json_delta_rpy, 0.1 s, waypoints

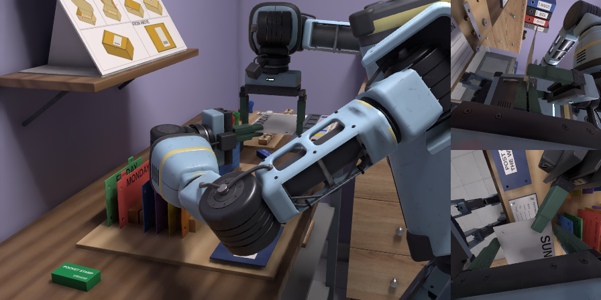R 333 2 1053, 0 0 -100, 100 -1 0, 110. L 362 24 1047, -65 -76 1, 0 1 100, 1. Base. Camera 73 1080 1357, 31 -90 -31, -95 -32 0

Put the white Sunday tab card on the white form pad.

{"right": {"position": {"x": 0.1, "y": -0.1, "z": 0.5}, "rotation": {"roll": 0.0, "pitch": -0.1, "yaw": -0.1}, "grip": 0.85}, "left": {"position": {"x": 0.2, "y": 0.2, "z": -0.1}, "rotation": {"roll": 0.0, "pitch": -0.5, "yaw": 0.3}, "grip": 0.00}, "base": {"forward": -0.4, "left": -0.3, "turn_left": 0.0}}
